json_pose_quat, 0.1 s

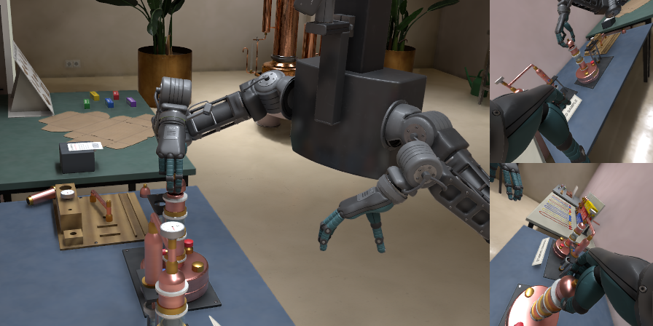R 511 -127 288, 2 1 -100, 71 70 2, 39, tips 15 19 124, 24 74 125, 6 73 125, -10 43 56. L 390 300 257, 0 -1 -100, -58 82 0, 96, tips 15 12 123, 21 -106 124, 4 -106 125, -13 -107 122. Base. Camera 1390 920 851, -68 -64 -35, -70 71 5
{"right": {"position": [0.511, -0.127, 0.288], "rotation": [0.005, 0.388, 0.922, 0.008], "gripper": 0.039, "thumb": [0.015, 0.019, 0.124], "index": [0.024, 0.074, 0.125], "middle": [0.006, 0.073, 0.125], "ring": [-0.010, 0.043, 0.056]}, "left": {"position": [0.390, 0.300, 0.257], "rotation": [0.001, 0.302, -0.953, 0.003], "gripper": 0.096, "thumb": [0.015, 0.012, 0.123], "index": [0.021, -0.106, 0.124], "middle": [0.004, -0.106, 0.125], "ring": [-0.013, -0.107, 0.122]}, "base": [0.000, 0.000, 0.000]}

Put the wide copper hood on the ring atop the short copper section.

{"right": {"position": [0.512, -0.128, 0.279], "gripper": 0.025, "thumb": [0.016, 0.037, 0.120], "index": [0.023, 0.063, 0.124], "middle": [0.006, 0.065, 0.123]}}
